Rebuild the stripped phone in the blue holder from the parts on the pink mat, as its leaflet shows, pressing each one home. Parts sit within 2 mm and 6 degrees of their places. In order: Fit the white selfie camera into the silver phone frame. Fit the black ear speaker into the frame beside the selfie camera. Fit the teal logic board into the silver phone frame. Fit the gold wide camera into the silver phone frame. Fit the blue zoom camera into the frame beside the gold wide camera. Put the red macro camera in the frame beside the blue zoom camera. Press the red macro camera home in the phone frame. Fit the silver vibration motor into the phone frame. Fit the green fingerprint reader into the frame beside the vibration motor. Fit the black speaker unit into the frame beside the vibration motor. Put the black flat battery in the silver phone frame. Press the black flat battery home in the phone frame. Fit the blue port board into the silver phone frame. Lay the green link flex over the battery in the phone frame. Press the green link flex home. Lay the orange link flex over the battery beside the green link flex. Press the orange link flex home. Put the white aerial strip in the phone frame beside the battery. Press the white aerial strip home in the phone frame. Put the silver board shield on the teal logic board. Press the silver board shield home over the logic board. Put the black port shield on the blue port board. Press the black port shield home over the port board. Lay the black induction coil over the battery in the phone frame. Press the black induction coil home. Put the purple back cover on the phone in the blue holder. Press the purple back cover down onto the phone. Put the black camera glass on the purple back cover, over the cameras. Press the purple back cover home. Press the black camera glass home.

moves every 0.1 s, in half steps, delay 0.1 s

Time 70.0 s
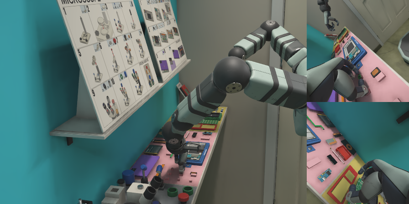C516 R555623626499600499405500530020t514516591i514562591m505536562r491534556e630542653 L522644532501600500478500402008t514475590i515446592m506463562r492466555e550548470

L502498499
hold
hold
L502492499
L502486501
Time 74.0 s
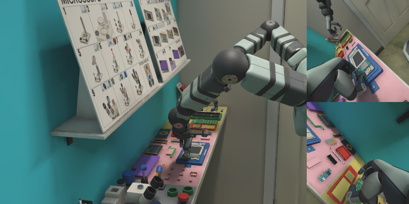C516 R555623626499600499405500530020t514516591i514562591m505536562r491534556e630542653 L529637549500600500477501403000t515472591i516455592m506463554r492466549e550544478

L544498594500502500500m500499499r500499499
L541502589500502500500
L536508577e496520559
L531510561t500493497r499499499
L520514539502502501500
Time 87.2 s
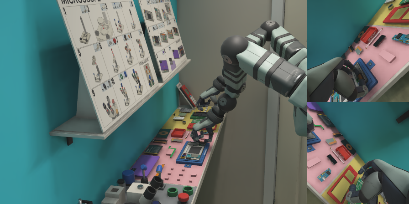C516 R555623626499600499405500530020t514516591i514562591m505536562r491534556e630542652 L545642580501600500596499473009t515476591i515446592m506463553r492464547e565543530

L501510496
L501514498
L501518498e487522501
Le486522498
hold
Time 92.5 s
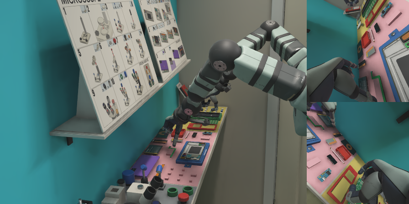C516 R555623626499600499405500530020t514516591i514562591m505536562r491534556e630542653 L512634577464593502521510403060t513510603i513412604m506463562r492466555e551543502

L463506492493536510500
L462506493495536511500
L462508493495534511500
L463510492495534511500
L467512493495534511500
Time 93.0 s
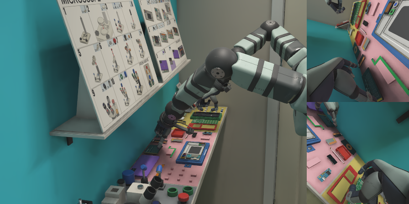C516 R555623626499600499405500530020t514516591i514562591m505536562r491534556e630542653 L501636576456590509488504401060t513510603i513412604m506463562r492466555e548549502

L473514494495528509500
L480516496498518508500
L490510497499510504500
hold
hold
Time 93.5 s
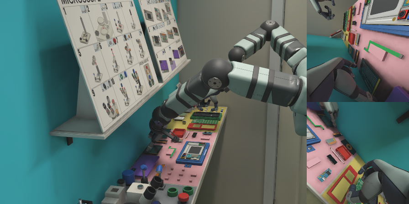C516 R555623626499600499405500530020t514516591i514562591m505536562r491534556e630542653 L495639576453587515469500405060t513510603i513412604m506463562r492466555e547554503

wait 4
L502498499
hold
hold
hold
L502504499
L504508499
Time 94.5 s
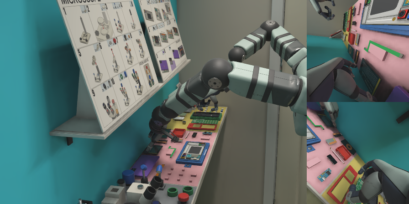C516 R555623626499600499405500530020t514516591i514562591m505536562r491534556e630542653 L495639576453587515469500405060t513510603i513412604m506463562r492466555e547554503

L505512497
L503512497
L502510499
L501506498
hold
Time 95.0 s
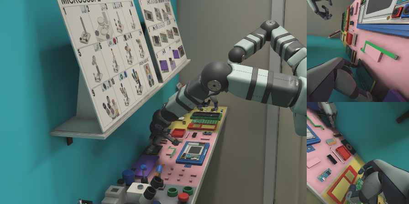C516 R555623626499600499405500530020t514516591i514562591m505536562r491534556e630542653 L496642576453587515469500405060t513510603i513412604m506463562r492466555e546557504

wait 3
Lt500493501i500503501
Lt500490498i500505501
Li500505501
Lt500494498
Lt500493503i500506501r500500499
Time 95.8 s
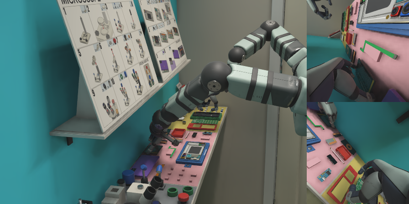C516 R555623626499600499405500530020t514516591i514562591m505536562r491534556e630542653 L496642576453587515469500405052t513504602i512415605m506463562r492466555e546557504

Lt500490504i501510502m500500497r500500497
L502498499t500486504i501512503
L502494499t500484502i501509502
L503490497m500500497r500500498
L509480496r500500498
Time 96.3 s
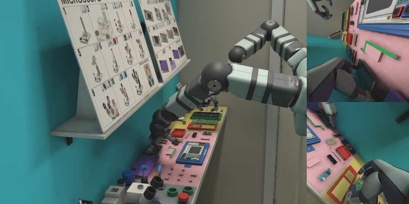C516 R555623626499600499405500530020t514516591i514562591m505536562r491534556e630542653 L496642576453587515469500405052t513505604i513418606m506463559r492466553e546556504

L523474494501500498500
L543470489t500495500i500503500m500500497r500500498
L565470483499498498500i500501500r500500498e513452477
L585476478499500496500t500511497i500488497m499500506r500500505
L598484476499500496500t500508493i500489496
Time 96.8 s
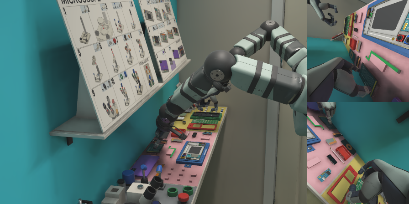C516 R555623626499600499405500530020t514516591i514562591m505536562r491534556e630542653 L504636574454588515470501405031t513490605i513430608m506463555r492466550e549547500

L598492476499500496500t500506493
L596500477497500495500t500500494m500500502
L585508480t500496493i500502495
L565512485t500495493i500504494
L534510491501500498500t500495494i500504494
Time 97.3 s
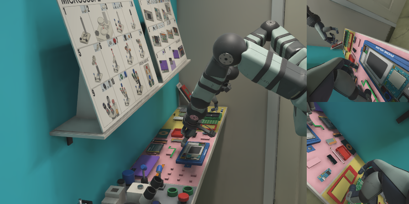C516 R555623626499600499405500530020t514516591i514562591m505536562r491534556e630542653 L529634568458589514470500405041t513495597i513421604m505463562r492466555e554536496

Lt500495497i499504494
Lt500495498i499504494
Lt500496499i500504494
Lt500496500i500504496
Lt500495500i500505498
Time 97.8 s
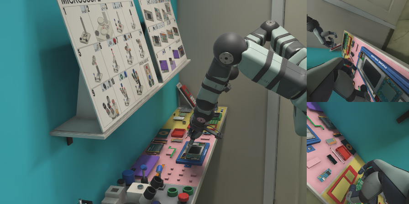C516 R555623626499600499405500530020t514516591i514562591m505536562r491534556e630542653 L533636567458590514470501405029t513488591i513429593m505463562r492466555e554536496

Li500505499
Li501505500
Li501505500
Li501505500
Lt500505500i500505500
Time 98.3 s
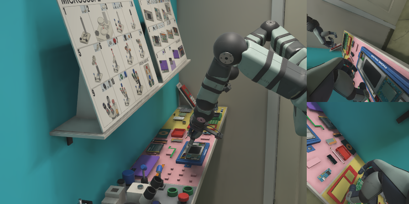C516 R555623626499600499405500530020t514516591i514562591m505536562r491534556e630542653 L533636567458590514470501405020t513483591i514436591m505463562r492466555e554536496

Li500505500
Li500505500
Li501505500
Li501505500
Li501505500
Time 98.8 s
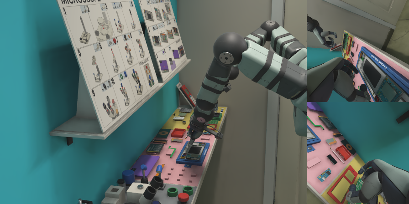C516 R555623626499600499405500530020t514516591i514562591m505536562r491534556e630542653 L533636567458590514470501405021t513487591i515444592m505463562r492466555e554536496

Li500505500
Li500505500
Li500505500
Li501505500
Li501505500
